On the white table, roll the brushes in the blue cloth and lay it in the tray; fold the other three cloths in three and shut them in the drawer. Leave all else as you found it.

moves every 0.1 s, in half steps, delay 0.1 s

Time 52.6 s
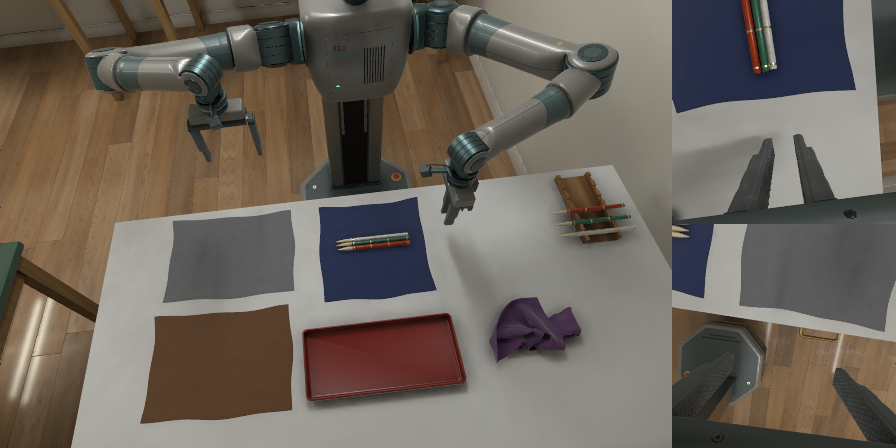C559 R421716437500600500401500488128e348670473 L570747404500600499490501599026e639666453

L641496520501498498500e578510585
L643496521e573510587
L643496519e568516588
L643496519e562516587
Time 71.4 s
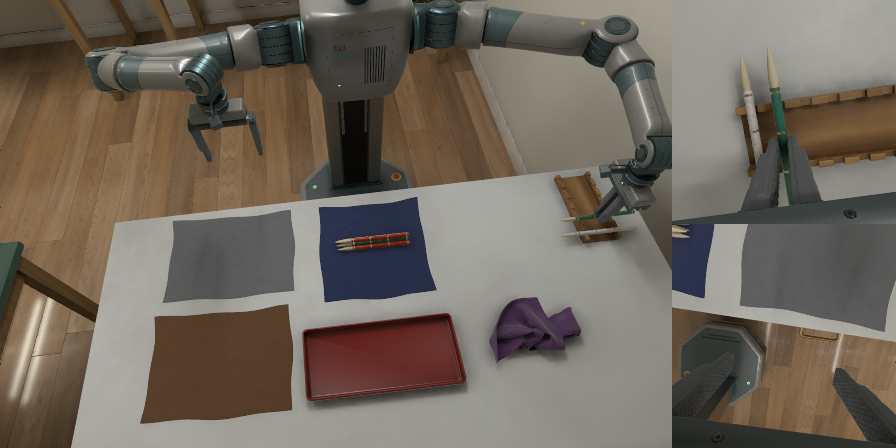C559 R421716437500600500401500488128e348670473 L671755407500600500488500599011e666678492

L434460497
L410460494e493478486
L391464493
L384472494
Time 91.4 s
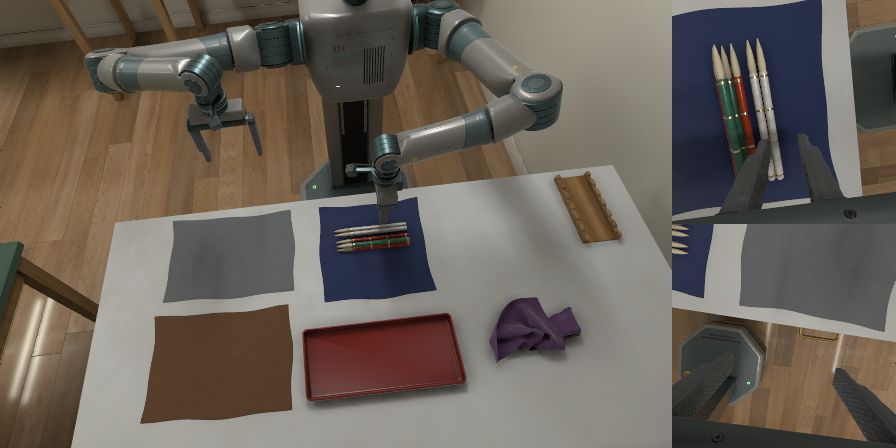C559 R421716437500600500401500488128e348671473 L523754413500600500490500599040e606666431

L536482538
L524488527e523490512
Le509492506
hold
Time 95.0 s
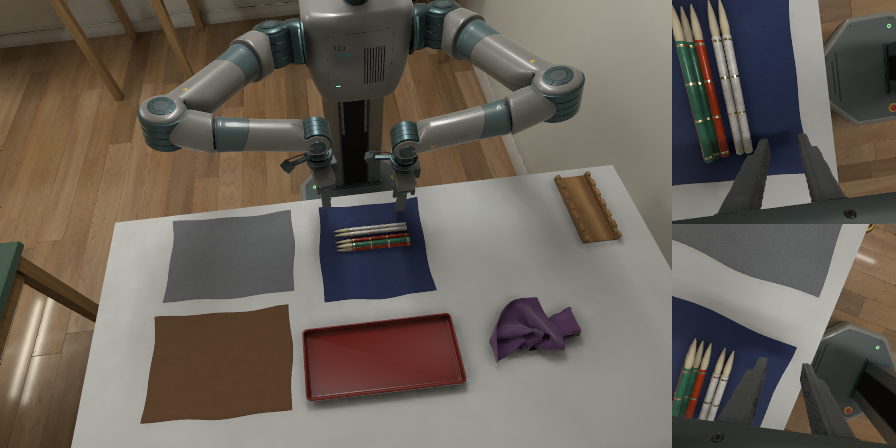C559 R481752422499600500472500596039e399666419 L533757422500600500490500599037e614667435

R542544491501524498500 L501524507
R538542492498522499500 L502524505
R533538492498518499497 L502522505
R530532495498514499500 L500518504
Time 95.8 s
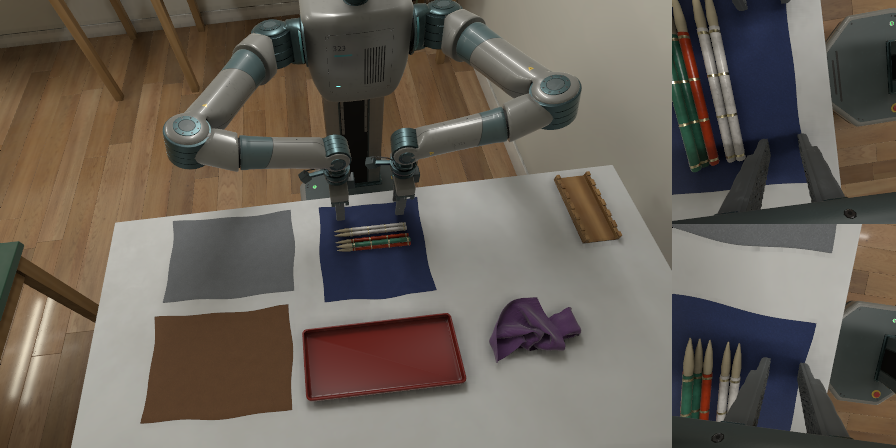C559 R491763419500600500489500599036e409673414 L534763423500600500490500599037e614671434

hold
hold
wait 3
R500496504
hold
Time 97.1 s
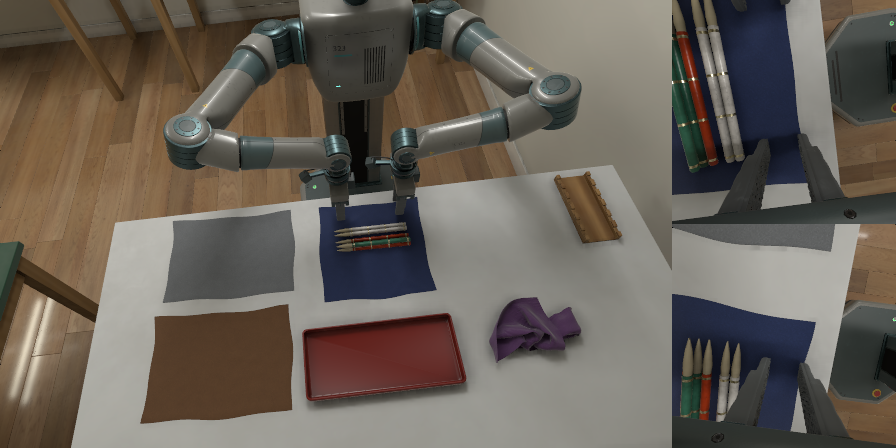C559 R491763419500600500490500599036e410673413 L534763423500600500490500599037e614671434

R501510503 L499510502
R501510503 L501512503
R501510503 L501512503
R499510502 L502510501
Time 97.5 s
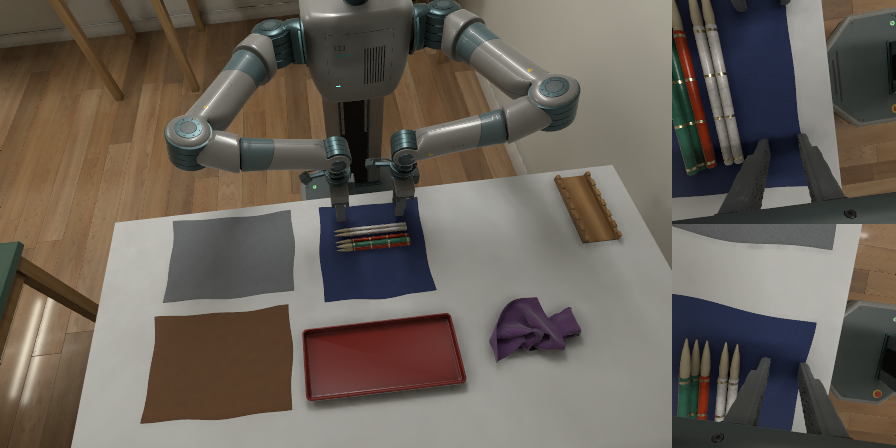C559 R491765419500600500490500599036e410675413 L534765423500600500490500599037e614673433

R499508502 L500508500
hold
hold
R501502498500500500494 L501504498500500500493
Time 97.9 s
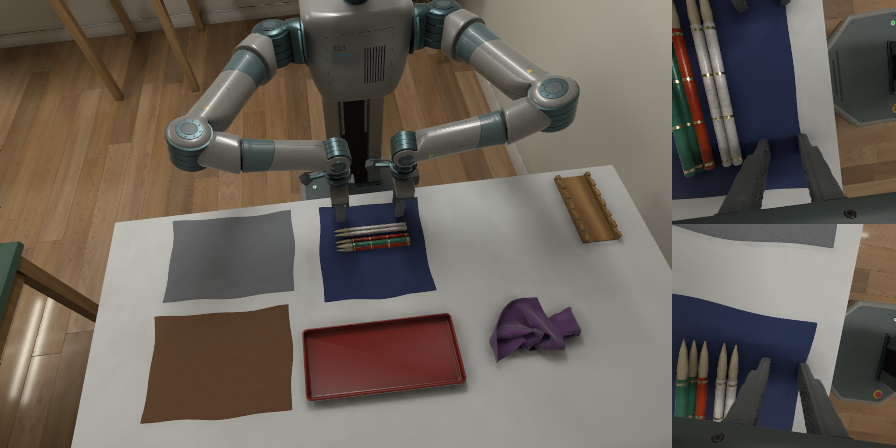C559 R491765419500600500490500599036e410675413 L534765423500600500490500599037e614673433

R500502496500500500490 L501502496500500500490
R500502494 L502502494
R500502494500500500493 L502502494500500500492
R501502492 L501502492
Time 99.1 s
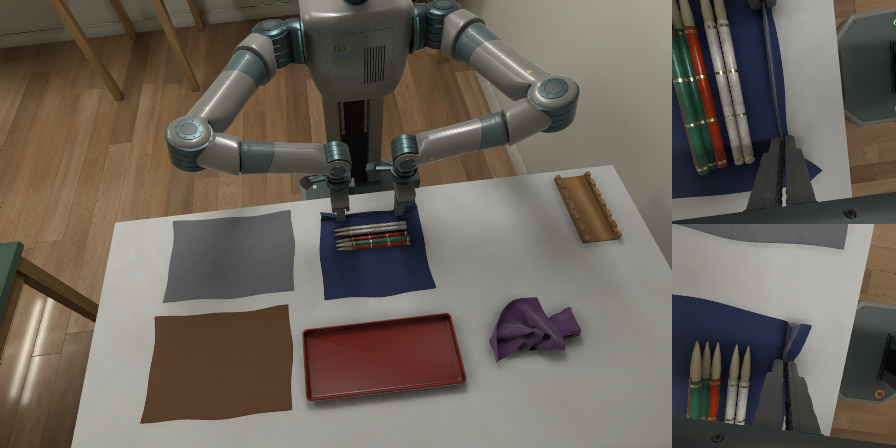C559 R491765416500600500490500599005e410675413 L534765420500600500490500599005e614673433

R501502498500500500497
L500502500500500500495
R500502500
L502502501
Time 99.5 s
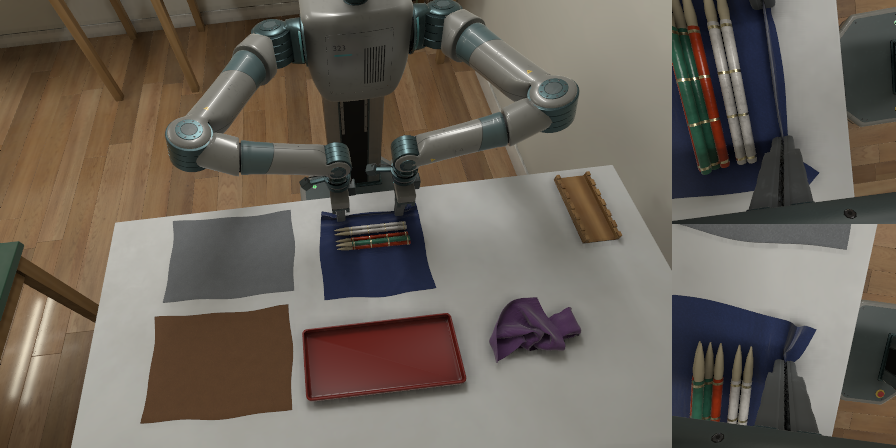C559 R491765416500600500490500599002e410675413 L534765420500600500490500599002e614673433

hold
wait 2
R500496500 L501496498
R500490496 L501490496
R500482494 L502484494
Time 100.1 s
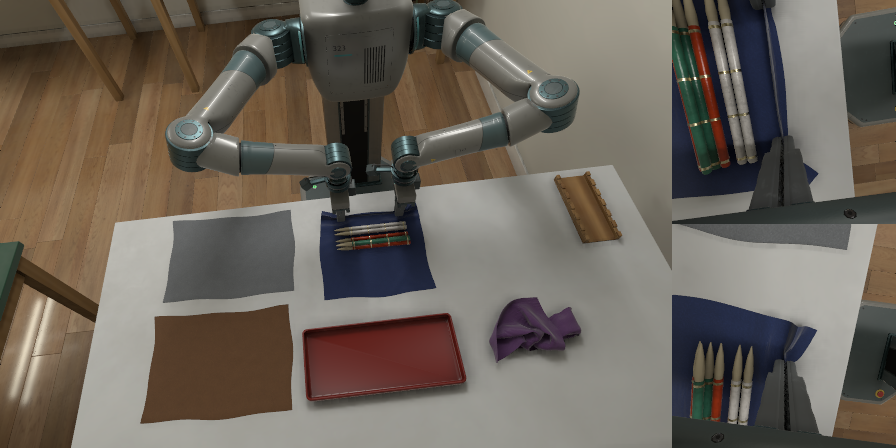C559 R491765415500600501490499599002e410675413 L534765419500600500490500599002e614673433

R501476492e504478501 L502478494e503484503
R501474492e502480501 L502474494e497480503
R502474490 L501474492
R501476487 L503474488
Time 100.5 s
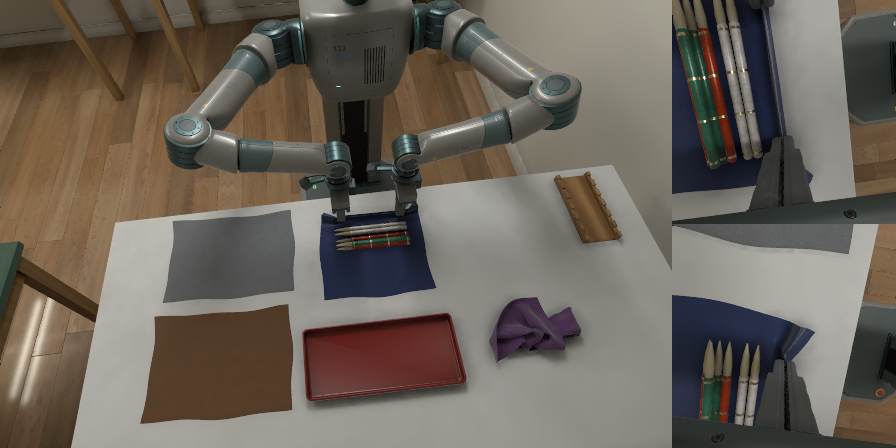C559 R492762414500600500490500599002e410672413 L534762418500600500490500599002e614670434

R500476483 L502476484
R501476481 L503476482
R503478482 L503478482
R504480480 L504480480
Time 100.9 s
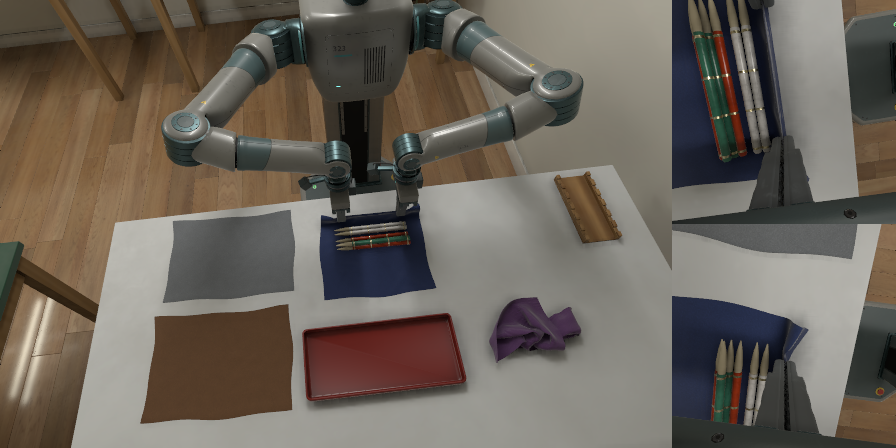C559 R492758411500600500490500599002e410670414 L535758415500600500490500599002e614668434

R503482477 L504482478
R503484477 L503484475
R503484475 L503484475
R504484474 L504486474
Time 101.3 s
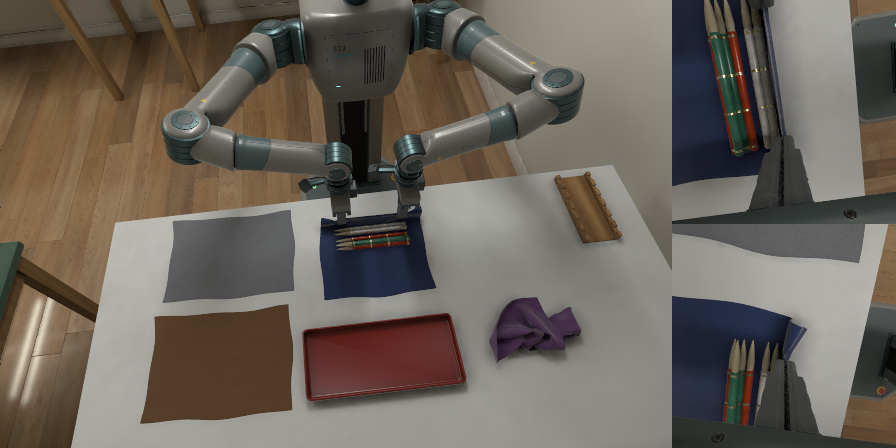C559 R492756407500600501490499599002e410669414 L535756411500600500490499599002e614667434

R502486473 L504486474
R502490473 L504490474
R502492475 L504492474
R503496475 L504496474
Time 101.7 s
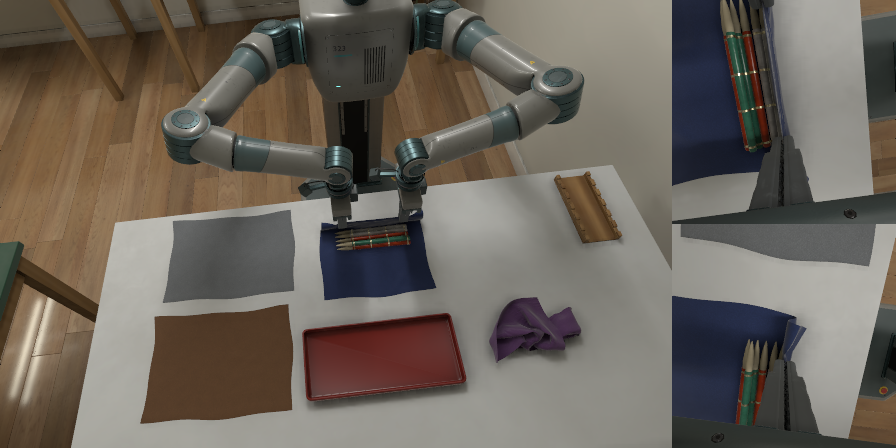C559 R493754402500600501490499599002e411669414 L536754406500600500490499599002e614667434

R503500475 L503500475
R504504474 L503502475
R502506473 L503506475
R503506475 L503506475
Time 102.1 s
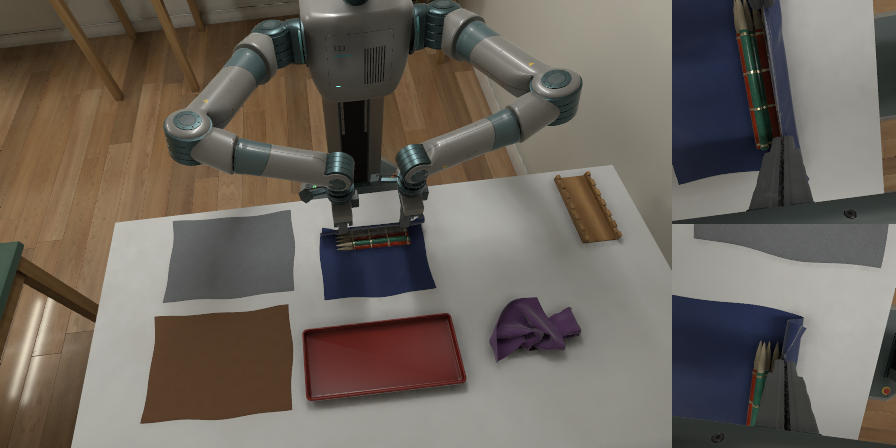C559 R494754398500600501490499599002e412670413 L536754402500600501490499599002e613668434

R503506477 L503508477
R503506482 L504506480e491506494
R502506486 L502506484e491504494
R501504492
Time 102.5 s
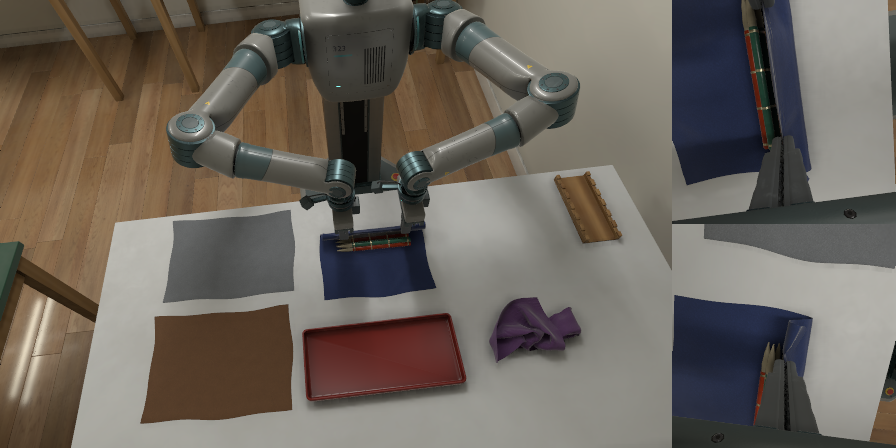C559 R494756394500600501490499599002e413671413 L537756398500600501490499599002e612669433

R500500496
hold
hold
hold
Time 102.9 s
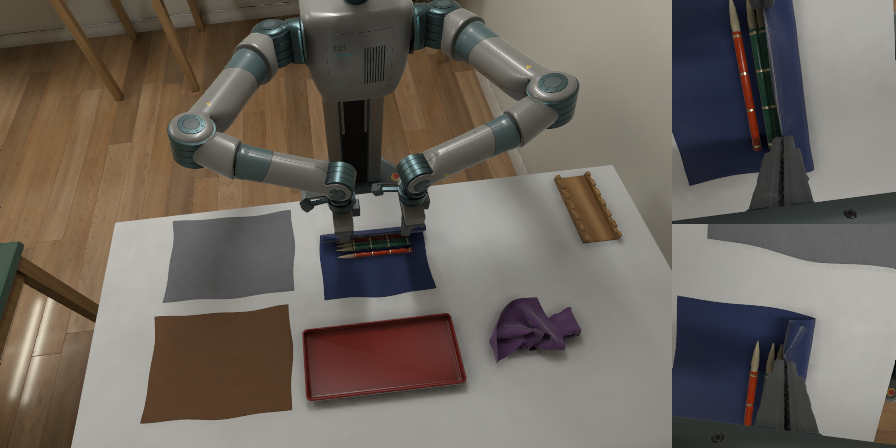C559 R494756393500600500490500599002e413671413 L537756398500600500490500599002e612669433

hold
hold
hold
hold
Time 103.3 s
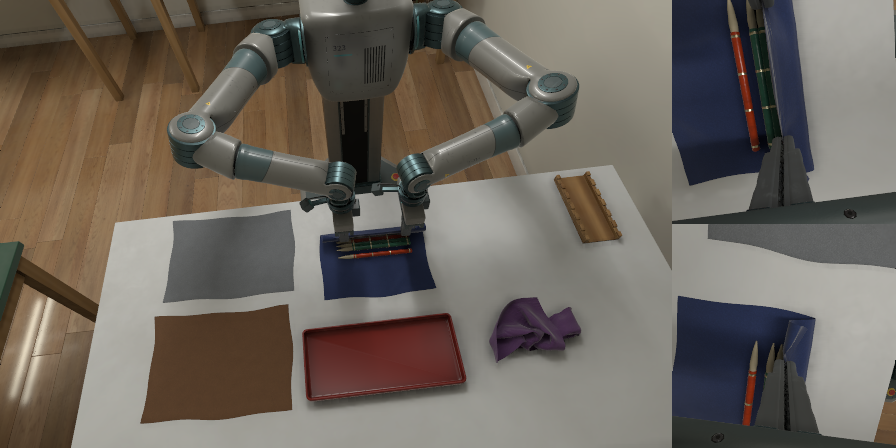C559 R494756393500600500490500599002e413671412 L537756398500600500490500599002e612669433

hold
hold
R500504500 L502504501
R501510498 L501510498
R501518496 L501516496
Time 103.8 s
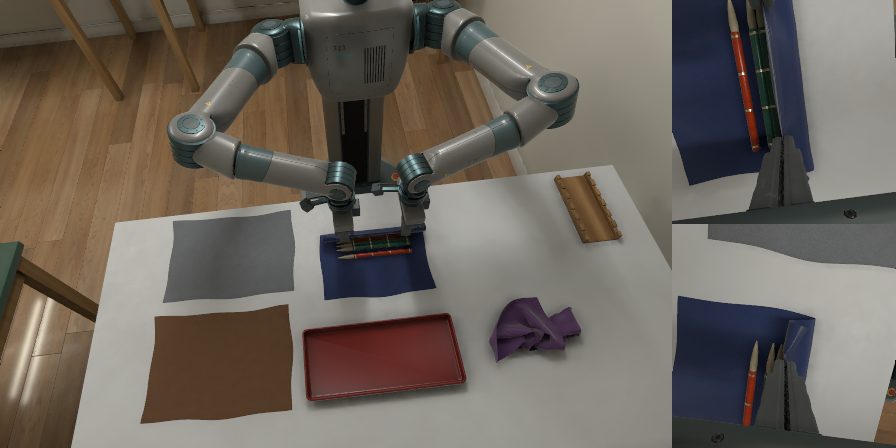C559 R494756393500600500490500599002e413671412 L537756398500600500490500599002e612669433

R501522496 L502520494
R500520496 L502520494
R500518496497500501510 L502518494498500499511
R500512494 L500512496
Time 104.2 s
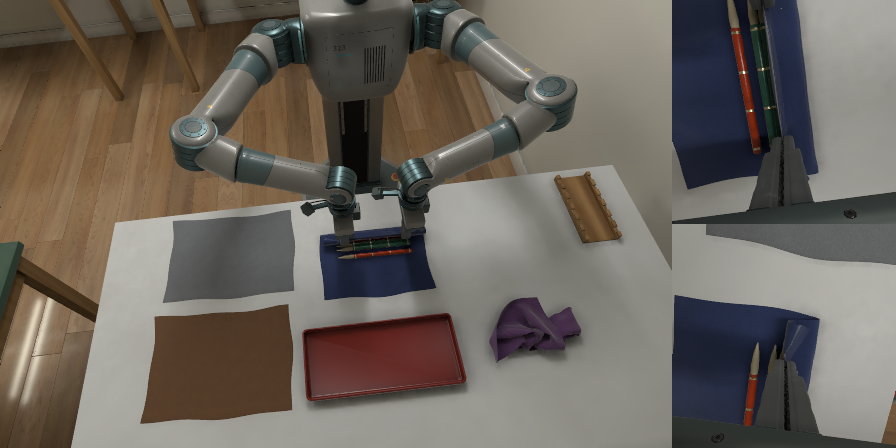C559 R494760392500600501490499599004e414673412 L537760396500600500490500599002e611672432

R502506494 L500508496
R501502496500500500500
R501500498 L501500496
R501500498
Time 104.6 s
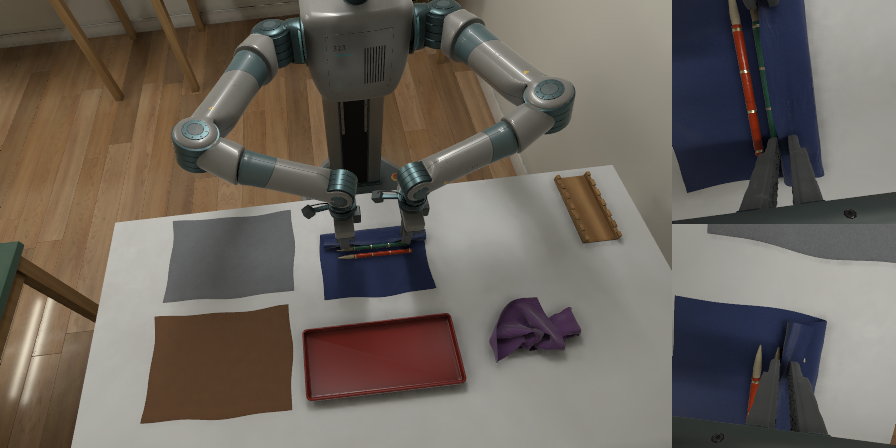C559 R494761391500600500490500599012e414674412 L537761396500600500490500599013e611672432

R501498498 L501498498
R501498496 L501498496
R500498494 L500498494
R502498490 L500498489
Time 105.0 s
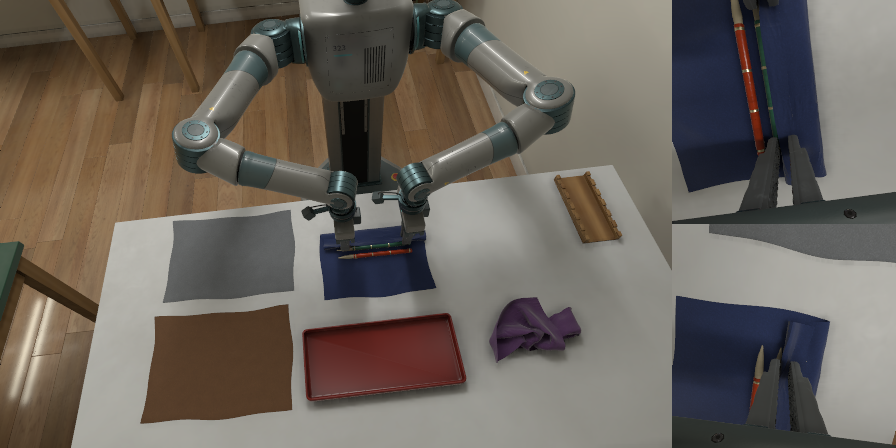C559 R494761390500600500490500599012e415674412 L537761395500600500490500599013e611673432

R502498486e510500497 L502498486
R503498482e510500497 L503498482
R503498477e510500497 L504498478
R503498475 L503498475
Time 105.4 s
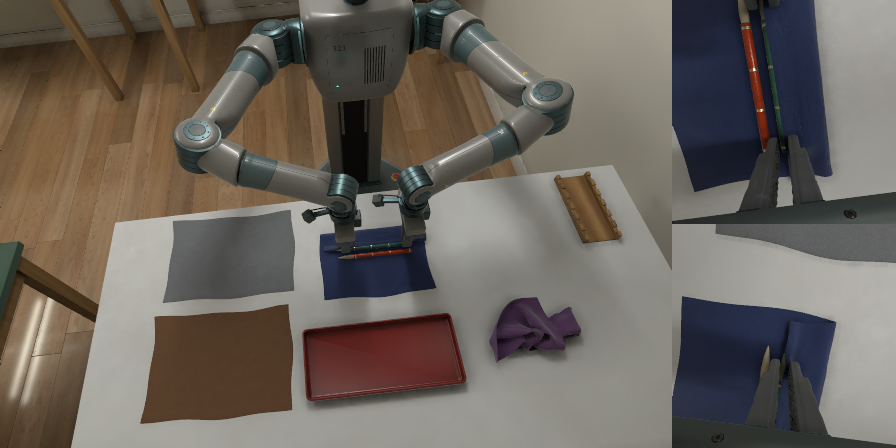C559 R495761388500600500490500599012e416674411 L538761392500600500490500599013e610673431

R502498473 L502498473
R502498473 L502498473
R504498474 L504498474
R503498475 L503498475e489500496
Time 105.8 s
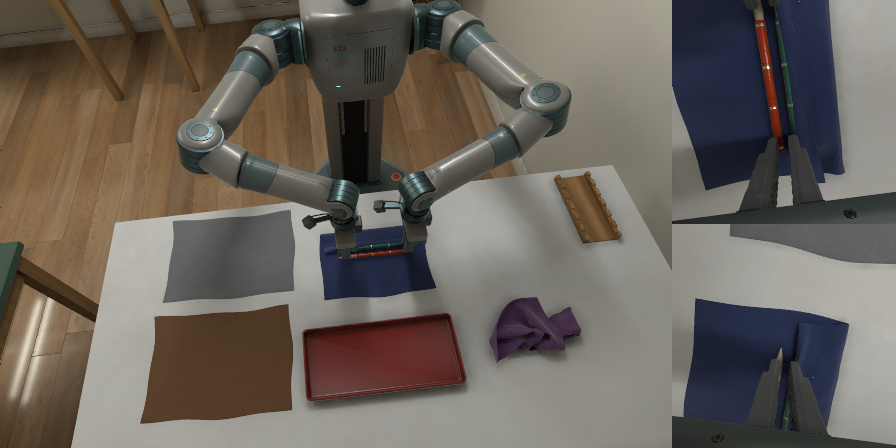C559 R495761383500600500490500599012e417674411 L538761388500600500490500599013e609674431

R504498478 L504498478
R504498480 L504498480
R502496484 L502498484
R501492487 L501492487
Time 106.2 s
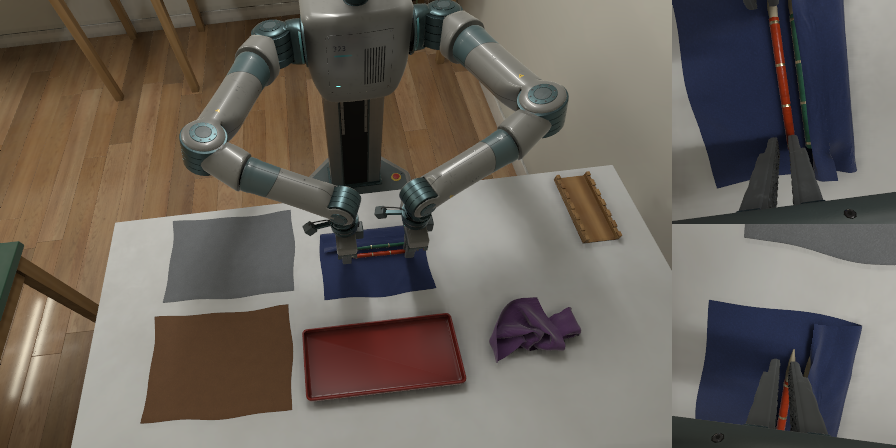C559 R496761379500600500490500599012e419675410 L539761384500600500490500599013e607674430

R501486492 L501486492
R500476494 L500476494
R502470494 L501470496
R501468496 L501468496
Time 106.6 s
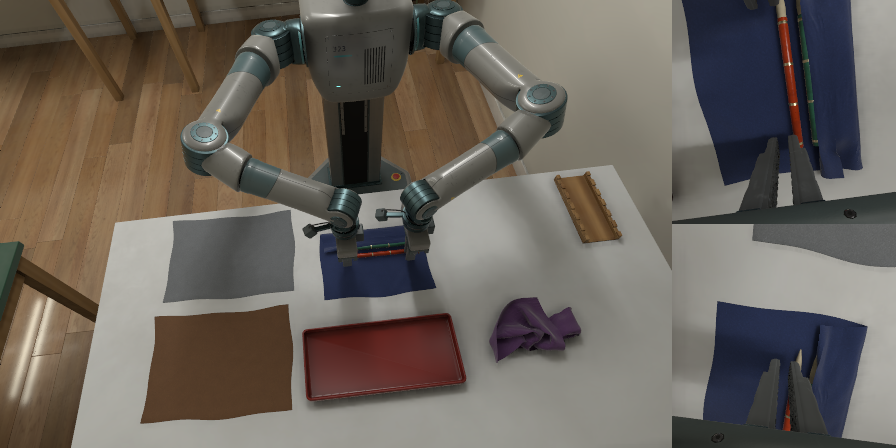C559 R496759378500600500490500599012e419674410 L539759382500600500490500599013e607673430

R501472496 L501472496
R500480500 L501480498
hold
hold
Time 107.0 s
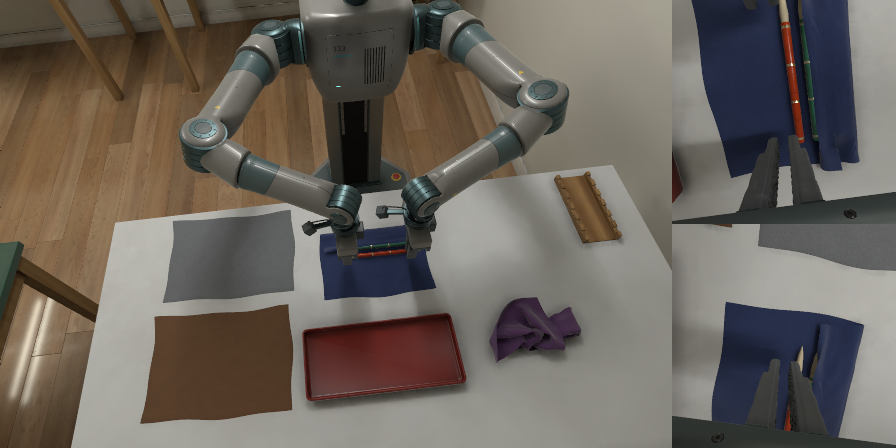C559 R496755377500600500490500599012e419672411 L539755381500600500490500599013e607671430

hold
hold
hold
R490500509500500500506 L506500513500500500505
R480500518500500500513 L514502525502500501512
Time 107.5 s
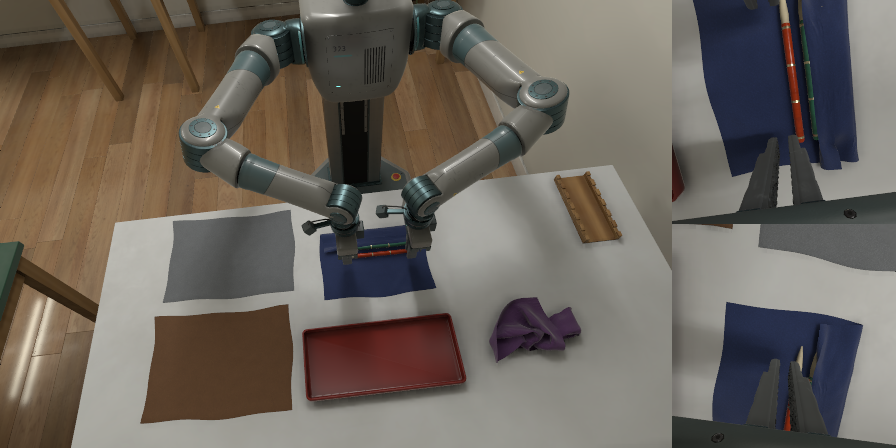C559 R496755377500600500490500599017e419672411 L539755381500600500490500599018e607671430

R468502530 L522502537
R462504536502500501508 L527504545502500501508
R458506541 L529504551
R456506540502500501505 L529506551502500501505e539498520
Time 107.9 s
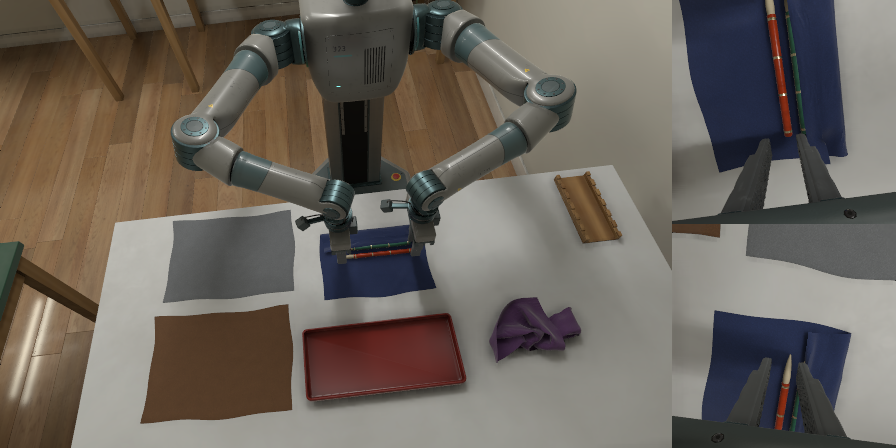C559 R490756382500600500490500599033e413672412 L543756388500600501490499599033e613671433

R461508538 L526508547
R466508536503500499503 L521508543502500501503
R475512531 L516514536
R481516527504500500500 L510518530504500500500
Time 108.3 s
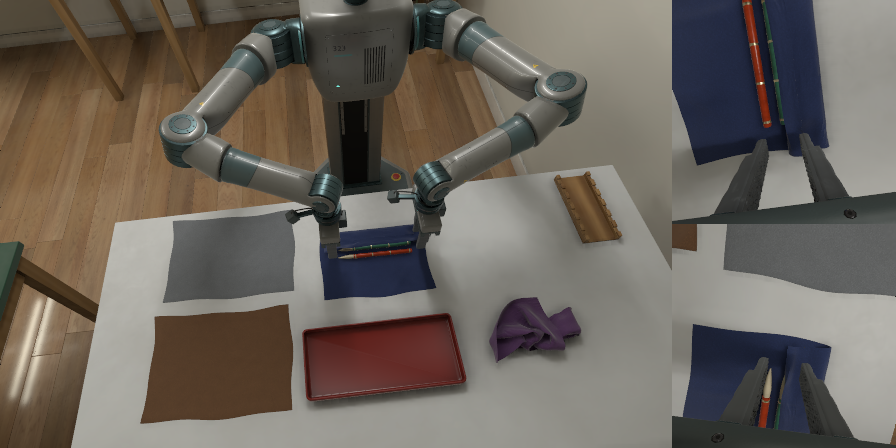C559 R485757387500600501490499599041e406673415 L547757394499600501490499599041e618671436

R487522523e493510501 L506522524
R491524518 L502522516
R496522511 L502522512
R497520507502500501503 L501520507500500500503
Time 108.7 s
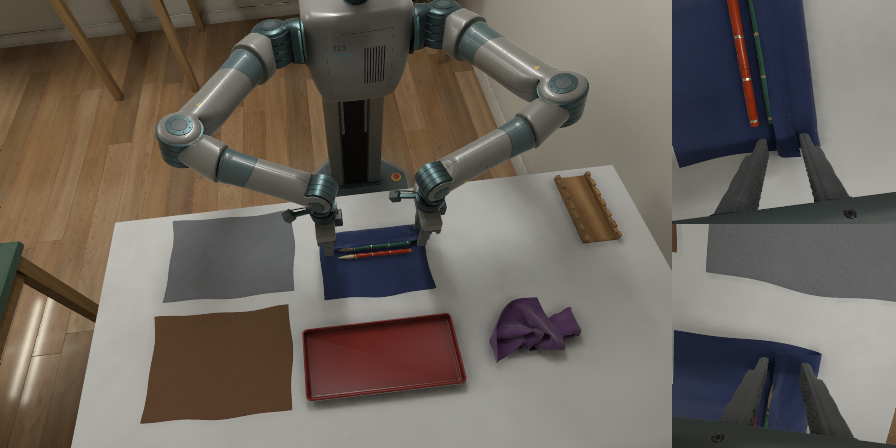C559 R483761390500600503490497599041e404674415 L547761397500600503490497599041e619673436

R499518504 L500518504
R499516502500500500500 L499516502
R499512502 L499512502
R499510502 L499510502
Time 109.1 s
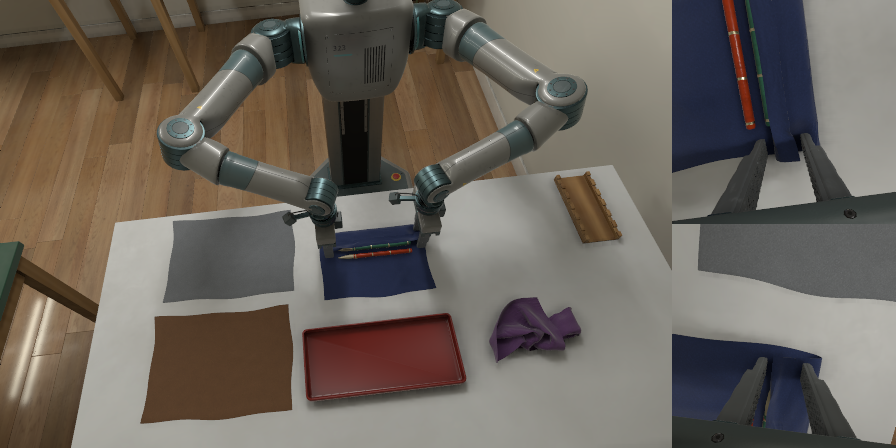C559 R483764390500600503490497599044e405676415 L547764397500600503490497599044e619675436

hold
hold
hold
hold
R503498499500500500494 L500498500500500500493
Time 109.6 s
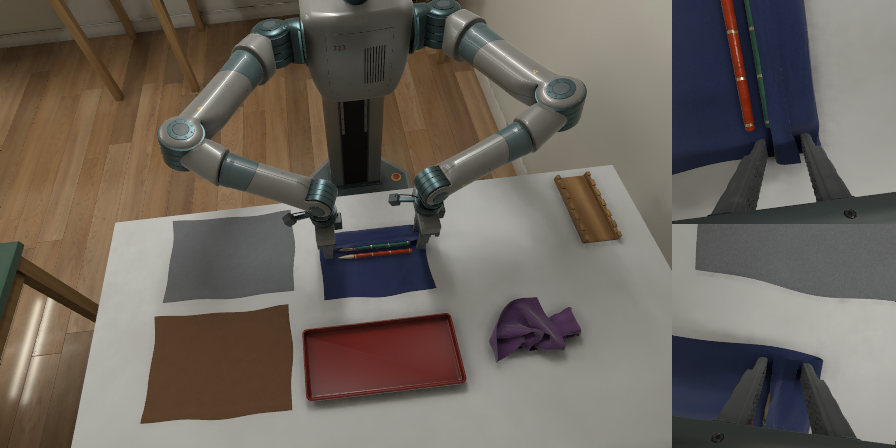C559 R482765390500600503490497599044e405676415 L547765397500600503490497599044e619675436

R501498496500500500489 L501498498500500500490
R502498494 L502498494
R500498494500500500493 L502498494500500500493
R500498494 L500498494
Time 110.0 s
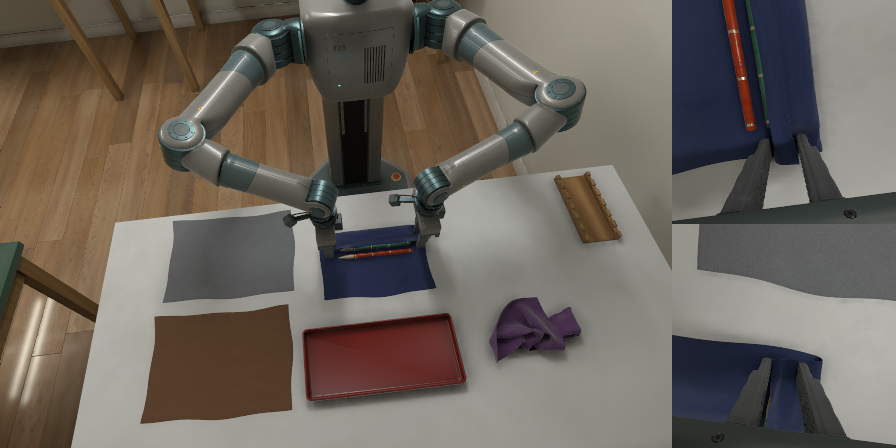C559 R483765389500600503490497599026e405676415 L547765397500600503490497599027e619675436

R500496494500500500495 L500498494500500500494
R502498494 L500498494
R502498494500500500495 L500498494500500500495
R500498494 L500498494
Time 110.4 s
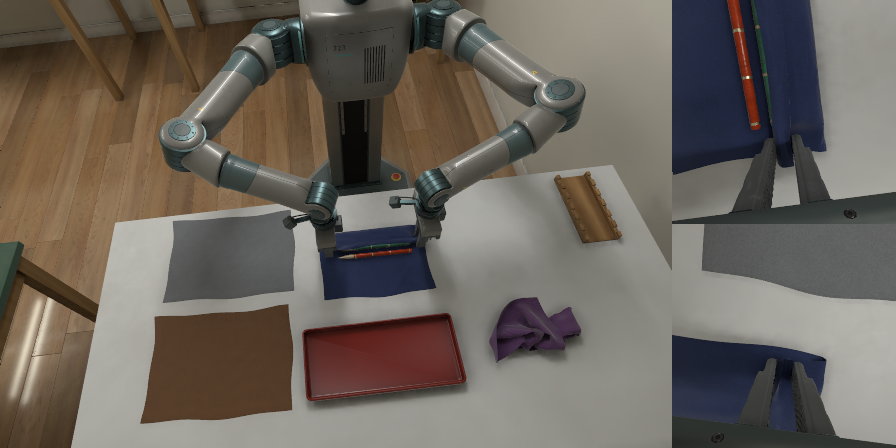C559 R483765388500600503490497599016e406677415 L548765395500600503490497599016e618675435

R500498494 L500498494
hold
hold
hold
